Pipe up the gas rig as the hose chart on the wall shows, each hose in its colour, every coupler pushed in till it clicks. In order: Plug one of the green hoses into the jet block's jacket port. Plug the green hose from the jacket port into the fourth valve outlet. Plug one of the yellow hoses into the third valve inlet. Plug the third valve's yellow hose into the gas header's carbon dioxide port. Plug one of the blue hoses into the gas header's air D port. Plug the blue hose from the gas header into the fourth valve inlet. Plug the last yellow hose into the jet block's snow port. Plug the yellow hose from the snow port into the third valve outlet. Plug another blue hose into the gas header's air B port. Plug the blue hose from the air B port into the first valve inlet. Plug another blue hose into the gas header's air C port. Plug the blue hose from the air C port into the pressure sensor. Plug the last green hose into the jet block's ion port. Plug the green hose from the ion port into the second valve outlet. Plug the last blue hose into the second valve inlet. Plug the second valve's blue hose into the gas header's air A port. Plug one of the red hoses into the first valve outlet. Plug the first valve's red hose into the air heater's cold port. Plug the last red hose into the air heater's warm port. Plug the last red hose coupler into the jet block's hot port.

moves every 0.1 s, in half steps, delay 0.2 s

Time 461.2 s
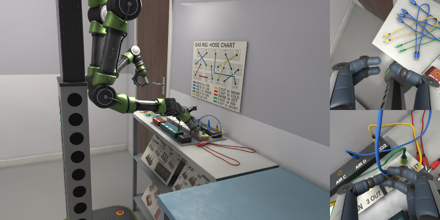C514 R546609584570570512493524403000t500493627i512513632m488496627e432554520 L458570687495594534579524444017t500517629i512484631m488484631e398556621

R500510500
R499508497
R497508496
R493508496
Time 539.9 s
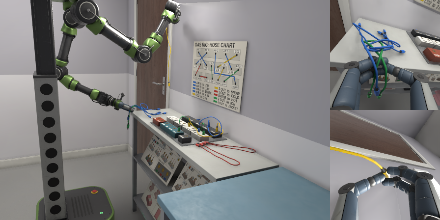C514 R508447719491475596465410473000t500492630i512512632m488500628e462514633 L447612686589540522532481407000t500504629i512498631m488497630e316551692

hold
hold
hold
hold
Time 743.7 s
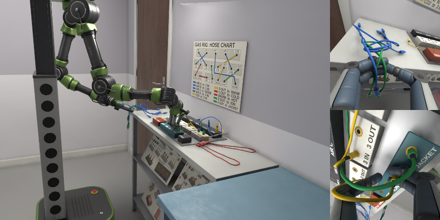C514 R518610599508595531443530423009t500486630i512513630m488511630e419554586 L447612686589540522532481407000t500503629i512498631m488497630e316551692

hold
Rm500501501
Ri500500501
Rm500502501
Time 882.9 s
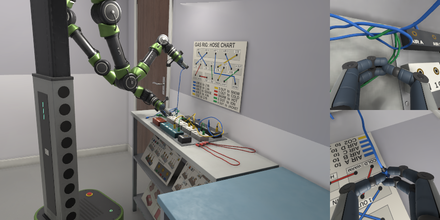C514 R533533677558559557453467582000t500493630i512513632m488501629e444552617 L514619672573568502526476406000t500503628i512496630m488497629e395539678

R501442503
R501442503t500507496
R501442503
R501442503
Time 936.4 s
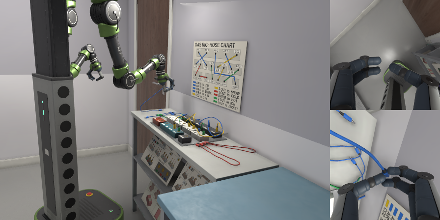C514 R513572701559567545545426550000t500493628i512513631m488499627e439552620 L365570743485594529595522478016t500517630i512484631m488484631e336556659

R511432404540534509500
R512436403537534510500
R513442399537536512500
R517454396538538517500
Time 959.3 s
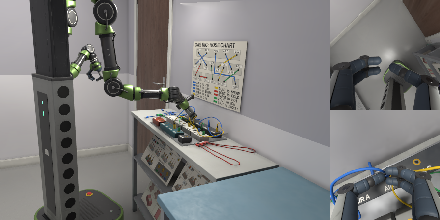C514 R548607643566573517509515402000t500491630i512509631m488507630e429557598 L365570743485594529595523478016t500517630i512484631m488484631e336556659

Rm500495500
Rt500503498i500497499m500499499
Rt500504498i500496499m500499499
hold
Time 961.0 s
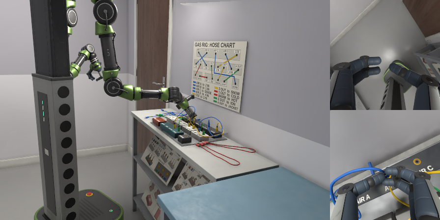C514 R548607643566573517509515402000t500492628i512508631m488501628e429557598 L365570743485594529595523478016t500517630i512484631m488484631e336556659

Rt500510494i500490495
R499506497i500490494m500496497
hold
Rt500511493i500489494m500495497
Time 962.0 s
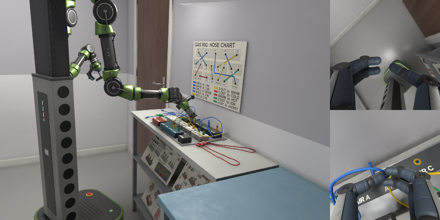C514 R548607643566573518510515402000t500492628i512508631m488499628e429557598 L365570743485594529595522478016t500517630i512484631m488484631e336556659

hold
R500512496t500514490i500486491m500494495
R500516496
hold
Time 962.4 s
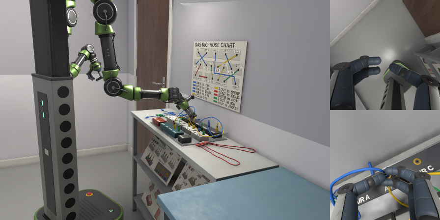C514 R548608643567573518510515402000t500492628i512508631m488499628e429557598 L365570743485594529595522478016t500517630i512484631m488484631e336556659

Rt500515489i500484490m500493495
R498514495
hold
Rt500516488i500483490m500492495
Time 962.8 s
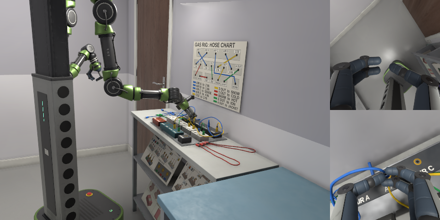C514 R548608643567572518510515402000t500493627i512508631m488498627e429557598 L365570743485594529595522478016t500517630i512484631m488484631e336556659

hold
R498516495
R499518493
R499520493
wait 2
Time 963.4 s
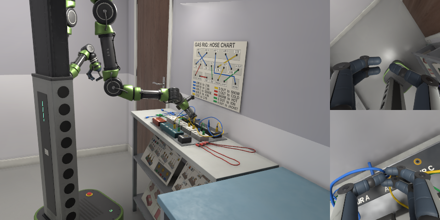C514 R548608643567572518510515402000t500493627i512508631m488497627e429557598 L365570743485594529595522478016t500517630i512484631m488484631e336556659

hold
R496518494
R495516493
hold
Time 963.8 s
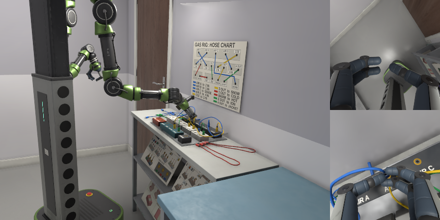C514 R548608643567572518510515402000t500493627i512508631m488497627e429557598 L365570743485594529595522478016t500517630i512484631m488484631e336556659

R496512494
hold
hold
R499510493
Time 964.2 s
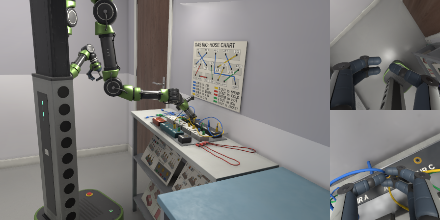C514 R547609642566573518510515402000t500493627i512508631m488497627e429557598 L365570743485594529595522478016t500517630i512484631m488484631e336556659

R502510492
R503510490
hold
hold
hold
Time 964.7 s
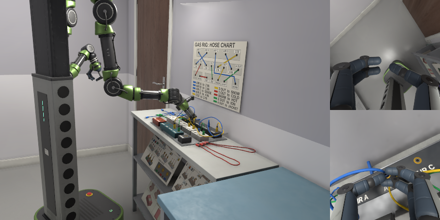C514 R548609642566573518510515402000t500493627i512508631m488497627e429557598 L365570743485594529595522478016t500517630i512484631m488484631e336556659

R503510495 L502498496
hold
R504510497
hold
hold
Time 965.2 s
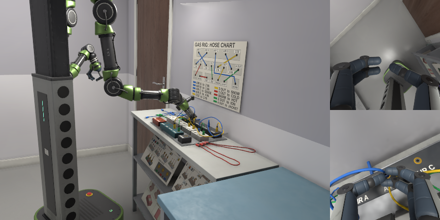C514 R548609642566573518510515402000t500493627i512508631m488497627e429557598 L365570743485594529595522478016t500517630i512484631m488484631e336556659

hold
R500508496
R497508496
hold
hold
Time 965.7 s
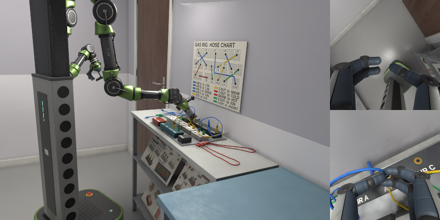C514 R548609643566573518510515402000t500493627i512508631m488497627e429557598 L365570743485594529595522478016t500517630i512484631m488484631e336556659

hold
R498508495
R499508493
hold
hold
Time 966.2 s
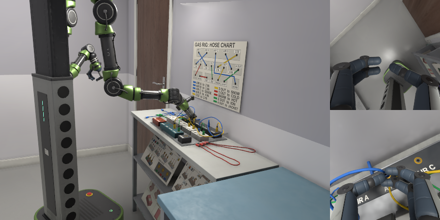C514 R548609643566573517510515402000t500493627i512508631m488497627e429557598 L365570743485594529595522478016t500517630i512484631m488484631e336556659

R498504495i500483489m500493495
R496498498t500511493i500489493m500499498
Rt500500499i500499497m500510502
Rt500491502i500507499m500516503
R488496496t500490503i500508500m500516504
R482490495t500490503i500509500
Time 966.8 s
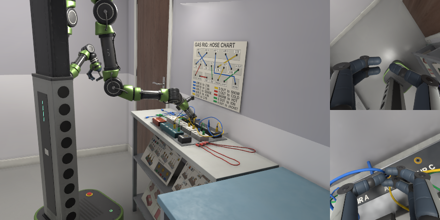C514 R547609643566573517509515402000t500493627i512508631m488500627e429557598 L365570743485594529595523478016t500517630i512484631m488484631e336556659

R472478493t500496501i500504500m500506501
R466468492i500501500
R470452493499500497500
R476434499496496495500
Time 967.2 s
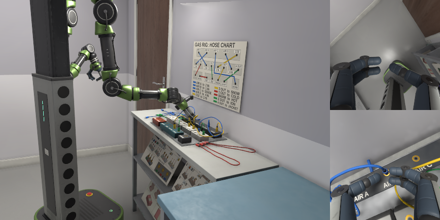C514 R545608642566573517509515402016t500482630i512517630m488515631e426557598 L365570743485594529595523478016t500517630i512484631m488484631e336556659

R477412506488490487500
R472394515482484477500
R464396522473476468500
R459408528468470461500
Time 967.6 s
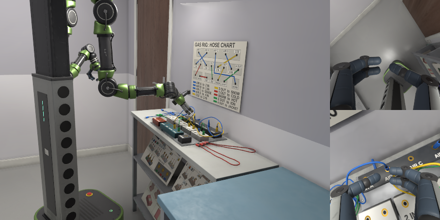C514 R541598642568572517512512401016t500483629i512516630m488516630e421557597 L365570743485594529595523478016t500517630i512484631m488484631e336556659

R459434533465466458500
R462454539465466455500
R466470541466464456500
R469480543466464456500
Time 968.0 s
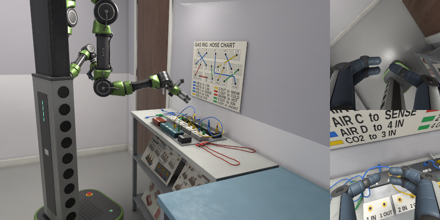C514 R535582647579558517529489405016t500483629i512516630m488516630e413557594 L365570743485594529595523478016t500517630i512484631m488484631e336556659

R472486542466462456500
R471492544466462456500
R471494544466462456500
R474496543466462456500
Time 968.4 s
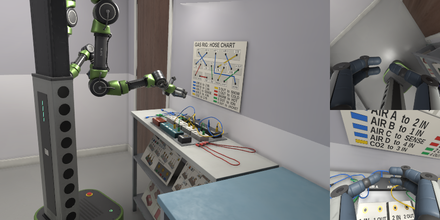C514 R531578653587543524540465415016t500483629i512516630m488516630e410557592 L365570743485594529595523478016t500517630i512484631m488484631e336556659

R475498541466462456500
R475498541466460456500
R476500542468460457500
R476500544468458457500
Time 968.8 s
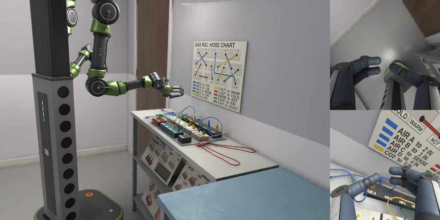C514 R526577661589524538544437436016t500483629i512516630m488516630e407556590 L365570743485594529595523478016t500517630i512484631m488484631e336556659

R478502543468458457500
R478502543468458457500
R477502545470458458500
R477502545470458458500
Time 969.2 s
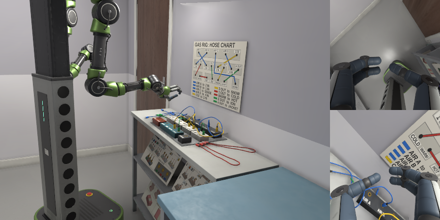C514 R522577669583512555538417460016t500483629i512516630m488516630e408556589 L365570743485594529595523478016t500517630i512484631m488484631e336556659

R478502543470458458500
R480502544470458458500
R480504544470458458500
R479504545470456458500
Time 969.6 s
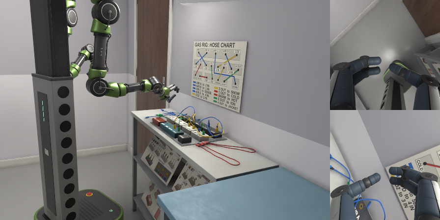C514 R519577676571505570525405480016t500483629i512516630m488516630e409556590 L365570743485594529595523478016t500517630i512484631m488484631e336556659

R479504545469456460500
R480504544471456460500
R480504544471456460500
R480506544472454459500
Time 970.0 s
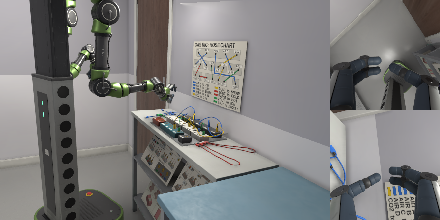C514 R515578684553503585504400501016t500483629i512516630m488516630e413557592 L365570743485594529595523478016t500517630i512484631m488484631e336556659

R482506545472454459500
R482506545472454459500
R481508546473454460500
R481508546473454460500
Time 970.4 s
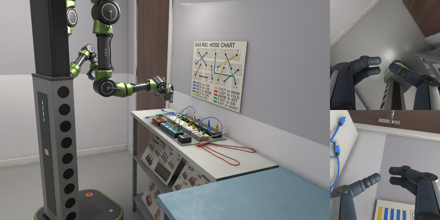C514 R512579692531508595479403515016t500483629i512516630m488516630e418557595 L365570743485594529595523478016t500517630i512484631m488484631e336556659

R481510546473454460500
R480510548472454459500
R479512550472454459500
R479516550473454460500
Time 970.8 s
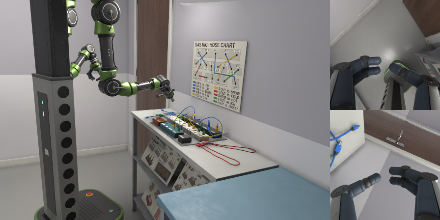C514 R508581701506520598450416520016t500483629i512516630m488516630e426557601 L365570743485594529595523478016t500517630i512484631m488484631e336556659

R479520554473454460500
R479524554473454460500
R477534558473454460500
R475544562473454460500
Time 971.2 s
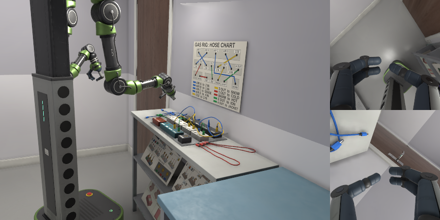C514 R504585709487536592427433515016t500483629i512516630m488516630e433556607 L365570743485594529595523478016t500517630i512484631m488484631e336556659

R474564565473454460500
R474582568475454460500
R475600562477456461500
R479608554478458464500
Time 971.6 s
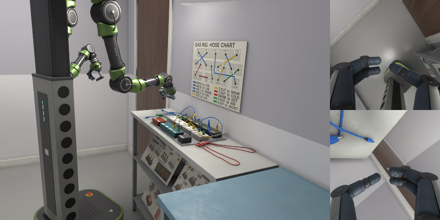C514 R500593720474553580412453502016t500483629i512516630m488516630e439554615 L365570743485594529595523478016t500517630i512484631m488484631e336556659

R484598537482466469500
R490578520487476478500
R495548506492486485500
R497524501
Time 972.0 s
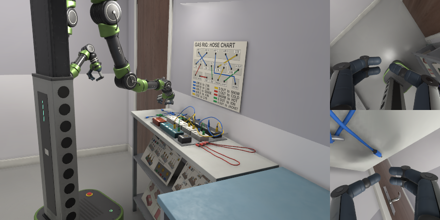C514 R497609728469566568406469487016t500483629i512516630m488516631e443551623 L365570743485594529595523478016t500517630i512484631m488484631e336556659

hold
hold
hold
R499508497488502496500
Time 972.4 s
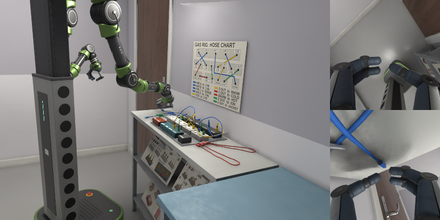C514 R497615729469571563405475482016t500483629i512516630m488516631e444550625 L365570743485594529595523478016t500517630i512484631m488484631e336556659

R499516497481502493500
R498518499482502491500
R499516497489502495500
R499510497
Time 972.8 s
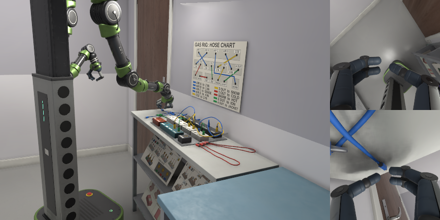C514 R497617728471575559404476484016t500483629i512516630m488516631e444549626 L365570743485594529595523478016t500517630i512484631m488484631e336556659

R501508498
R504508502
R507508504
hold
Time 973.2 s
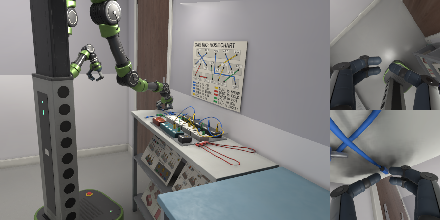C514 R497619728473578557404477485016t500483629i512516630m488516631e444549628 L365570743485594529595522478016t500517630i512484631m488484631e336556659

R504502500
hold
hold
hold
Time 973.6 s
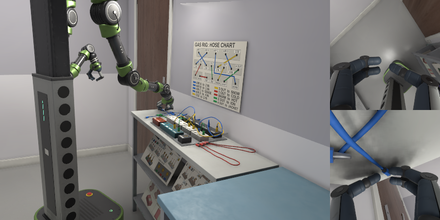C514 R498621729473578557404477485016t500483629i512516630m488516631e445548629 L365570743485594529595523478016t500517630i512484631m488484631e336556659

hold
hold
R499500497
hold
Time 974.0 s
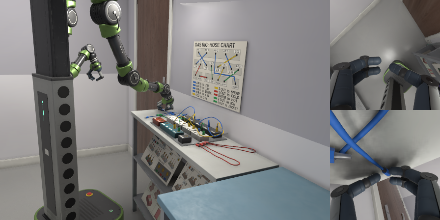C514 R498621729473578557404477485016t500483629i512516630m488516631e446548629 L365570743485594529595523478016t500517630i512484631m488484631e336556659

hold
hold
Rt500505500i500495500m500495500
hold
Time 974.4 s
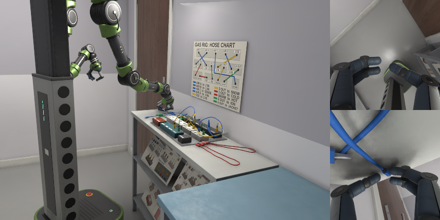C514 R498621729473578557404477485016t500483629i512516630m488516631e446548629 L365570743485594529595522478016t500517630i512484631m488484631e336556659

R498500499i500495500m500495500
Rt500505500i500495500m500495500
Rt500505500i500495500m500495500
Rt500499500i500501500m500495500
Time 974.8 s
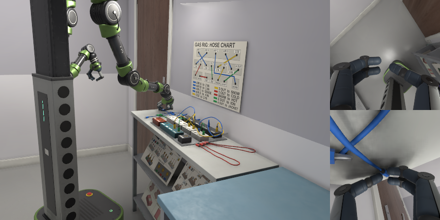C514 R498621729473578557404477485006t500488629i512512631m488511631e446548629 L365570743485594529595522478016t500517630i512484631m488484631e336556659

Rm500495500
Rt500502498i500498498m500500499
Rt500506497i500496498m500500498
R499500497i500495498m500500498
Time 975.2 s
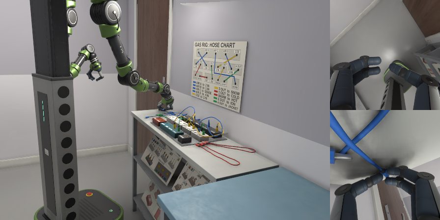C514 R498621729473578557404477485004t500487629i512512630m488506631e446548629 L365570743485594529595523478016t500517630i512484631m488484631e336556659

hold
hold
R499502497t500503499
hold
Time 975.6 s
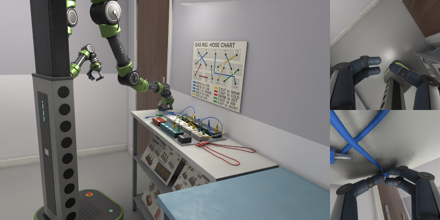C514 R498621729473578557404477485001t500491628i512512630m488506629e446548629 L365570743485594529595522478016t500517630i512484631m488484631e336556659

hold
hold
hold
hold
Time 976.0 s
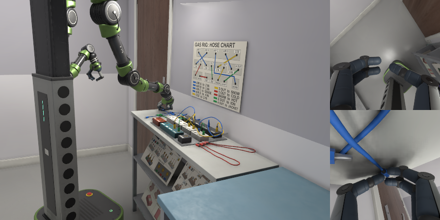C514 R498621729473578557404477485001t500491628i512512630m488506629e446548629 L365570743485594529595522478016t500517630i512484631m488484631e336556659

hold
hold
R499498497
R499490497
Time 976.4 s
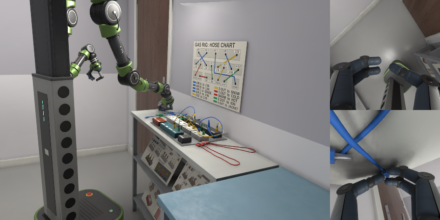C514 R498621729473578557404477485001t500491628i512512630m488506629e446548629 L365570743485594529595522478016t500517630i512484631m488484631e336556659

R499480497
R498468499t500502499i500494497
R498468499t500501500i500495498m500501501
R498476499t500499501
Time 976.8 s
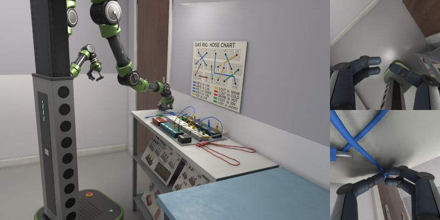C514 R498619729473578557404477485001t500491628i512512631m488506629e445548629 L365570743485594529595523478016t500517630i512484631m488484631e336556659

Ri500496498
Rt500501500m500501501
hold
hold
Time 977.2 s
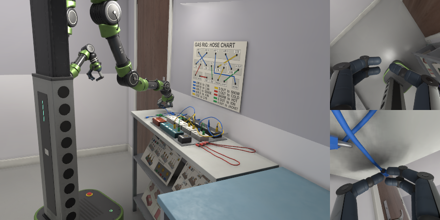C514 R498616729473578557404477485003t500489630i512511631m488506629e445549628 L365570743485594529595522478016t500517630i512484631m488484631e336556659

hold
hold
Rt500502499i500499501m500499500
Rt500502499i500499501
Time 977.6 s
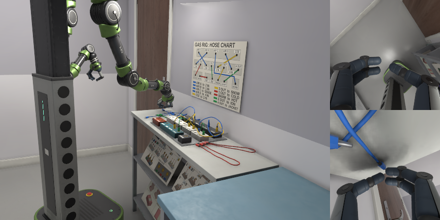C514 R498616729473578557404477485000t500491629i512509629m488507630e445549628 L365570743485594529595523478016t500517630i512484631m488484631e336556659

Rt500503498i500499500m500498499
Rt500503498i500498499m500498499
Ri500498499m500498499
Rt500502499
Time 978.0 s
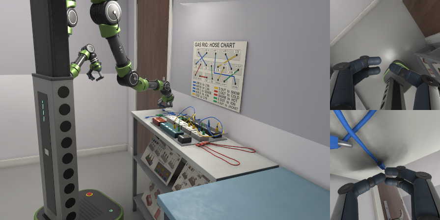C514 R498616729473578557404477485000t500493628i512508630m488506630e445549628 L365570743485594529595523478016t500517630i512484631m488484631e336556659

Rt500502499i500498499m500498499
Ri500499500
Rt500497501i500502501m500503501
Rt500491502i500507501m500508501
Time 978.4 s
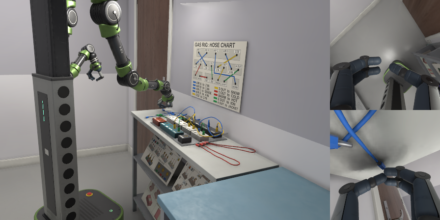C514 R498616729473578557404477485000t500495627i512506629m488504629e445549628 L365570743485594529595523478016t500517630i512484631m488484631e336556659

Rt500489502i500510501m500511501
Rt500491502i500508501m500509501
Rt500495501
hold
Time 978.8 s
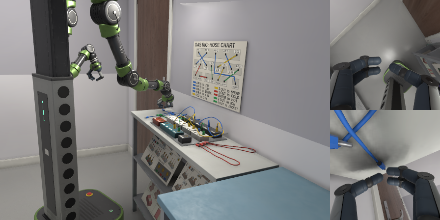C514 R498616729473578557404477485009t500486629i512513630m488512630e445549628 L365570743485594529595523478016t500517630i512484631m488484631e336556659

hold
hold
hold
hold
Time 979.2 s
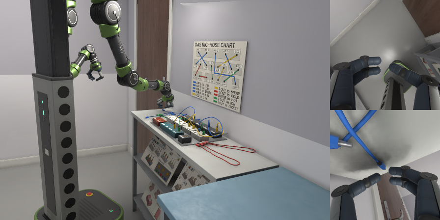C514 R498616729473578557404477485015t500483630i512516630m488516631e445549628 L365570743485594529595523478016t500517630i512484631m488484631e336556659

hold
hold
R497498496509500505500
R495498493519500507500
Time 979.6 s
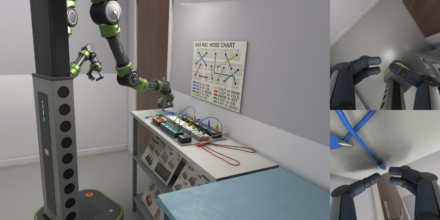C514 R498616729473578557404477485015t500483630i512516630m488516631e445549628 L365570743485594529595523478016t500517630i512484631m488484631e336556659

R495500493519500507500
R496498494513500505500
hold
R499498497
